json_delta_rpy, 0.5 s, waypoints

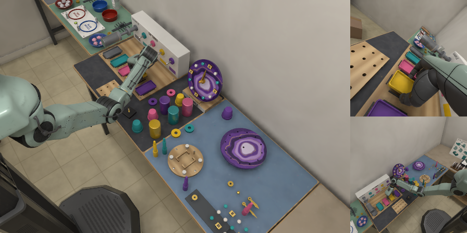R 647 367 48, 0 0 -100, 1 100 0, 33, tips 20 20 149, 19 92 150, 8 54 76, -13 52 68. Base. Camera 134 -613 1210, 36 44 -82, 78 -62 1

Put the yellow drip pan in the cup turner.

{"arm": {"position": {"x": -0.2, "y": 0.3, "z": -17.1}, "rotation": {"roll": 0.0, "pitch": 0.0, "yaw": 1.0}, "grip": 0.15, "thumb": {"thumb_x": 1.2, "thumb_y": 15.8, "thumb_z": -2.6}, "index": {"index_x": 2.5, "index_y": -15.7, "index_z": -2.8}, "middle": {"middle_x": 0.0, "middle_y": -0.7, "middle_z": 0.6}, "ring": {"ring_x": 0.0, "ring_y": -0.6, "ring_z": 0.3}}}
